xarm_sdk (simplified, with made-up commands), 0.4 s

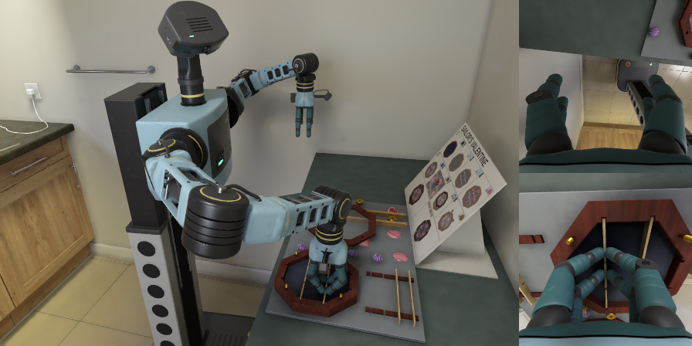R 414 -221 38, 0 0 -100, -99 11 0, 0, tips 19 -8 130, 19 7 131, -19 7 131, -19 -7 131. L 319 360 221, 0 0 -100, 0 -100 0, 112, tips 19 66 131, 19 -66 131, -19 -66 131, -19 66 131. Base. Camera 403 -894 662, -18 88 -44, 98 18 -4
right.set_servo_cartesian([413.8, -221.2, 37.6, 179.8, 0.0, -96.3])
right.set_gripper_position(0)
right.move_thumb(18.6, -7.9, 130.2)
right.move_index(18.6, 6.6, 130.8)
right.move_middle(-18.6, 7.2, 130.7)
right.move_ring(-18.6, -7.2, 131.2)
left.set_servo_cartesian([319.1, 360.3, 221.3, -180.0, 0.1, 0.0])
left.set_gripper_position(850)
left.move_thumb(18.6, 66.1, 131.0)
left.move_index(18.6, -66.1, 131.1)
left.move_middle(-18.6, -66.1, 131.0)
left.move_ring(-18.6, 66.1, 131.0)
base.move(0.0, 0.0, 0.0)

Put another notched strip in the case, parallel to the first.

right.set_gripper_position(51)
right.move_thumb(18.6, -12.3, 130.3)
right.move_index(18.6, 10.9, 131.0)
right.move_middle(-18.6, 11.7, 130.8)
right.move_ring(-18.6, -11.5, 131.4)
left.set_servo_cartesian([319.2, 360.2, 221.3, -179.9, 0.1, 0.0])
base.move(0.0, 0.1, 0.0)
